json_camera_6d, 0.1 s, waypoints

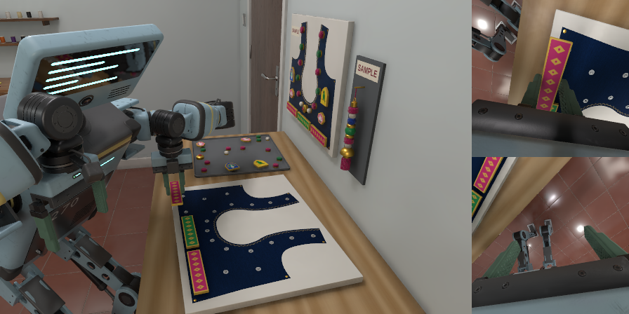R -288 123 615, 1 90 43, -36 41 -84, 110. L -180 97 991, 2 90 44, 97 -12 20, 31. Base. Camera 590, -1 -90 -43
{"right": {"position": [-0.288, 0.123, 0.615], "rotation": [0.934, 0.142, -0.329, -0.358, 0.407, -0.841], "gripper": 0.110}, "left": {"position": [-0.180, 0.097, 0.991], "rotation": [-0.233, -0.422, 0.876, 0.972, -0.115, 0.203], "gripper": 0.031}, "base": [0.000, 0.000, 0.000]}

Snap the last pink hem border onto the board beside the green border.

{"right": {"position": [-0.288, 0.122, 0.615], "rotation": [0.934, 0.142, -0.329, -0.358, 0.407, -0.840], "gripper": 0.110}, "left": {"position": [-0.180, 0.096, 0.991], "rotation": [-0.235, -0.422, 0.876, 0.972, -0.116, 0.205], "gripper": 0.001}, "base": [0.000, 0.000, 0.000]}
